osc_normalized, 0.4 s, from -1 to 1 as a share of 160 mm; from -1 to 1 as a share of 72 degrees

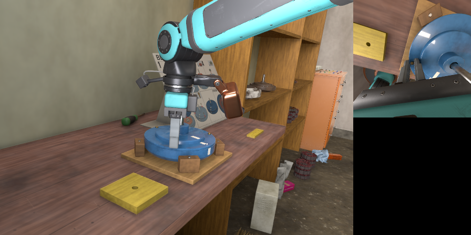R 513 -161 76, 0 0 -100, 51 -86 0, 13. Camera 182 353 297, 52 -81 -26, -83 -55 7

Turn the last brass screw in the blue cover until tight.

[-0.003, -0.003, -0.002, 0.002, 0.003, 0.664, 0.76]
